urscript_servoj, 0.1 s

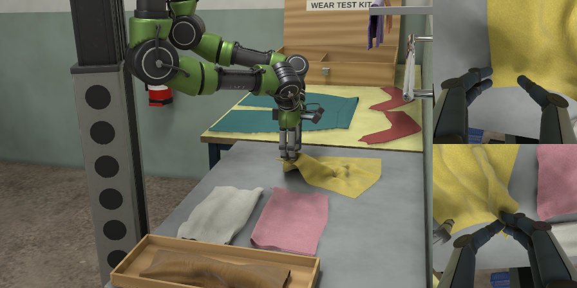R joints -22 -14 94 34 -57 119, 364 -50 876, 0 0 -100, -34 -94 1, 0, tips 0 -9 143, 12 3 143, -12 2 145. L joints -9 -4 79 41 -78 81, 402 98 842, 0 0 -100, -15 -99 0, 40, tips 0 29 146, 12 -28 147, -12 -28 147. Torso joints 824. Base. Camera 168 -1402 1405, 0 94 -34, 100 -2 -5
servoj([-0.3860, -0.2374, 1.6456, 0.6018, -0.9915, 2.0781]) # right
rq_move(255) # right
set_thumb([0.000, -0.009, 0.143]) # right
set_index([0.012, 0.003, 0.143]) # right
set_middle([-0.012, 0.002, 0.145]) # right
servoj([-0.1569, -0.0624, 1.3733, 0.7171, -1.3655, 1.4085]) # left
rq_move(174) # left
set_thumb([0.000, 0.029, 0.146]) # left
set_index([0.012, -0.028, 0.147]) # left
set_middle([-0.012, -0.028, 0.147]) # left
set_torso([0.824])
set_base([0.000, 0.000, 0.0000])

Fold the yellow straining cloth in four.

set_thumb([0.000, 0.007, 0.135]) # right
set_index([0.012, -0.005, 0.139]) # right
set_middle([-0.012, -0.013, 0.137]) # right
servoj([-0.1836, -0.0857, 1.3734, 0.7264, -1.3132, 1.4361]) # left
set_base([0.000, 0.000, 0.0001])
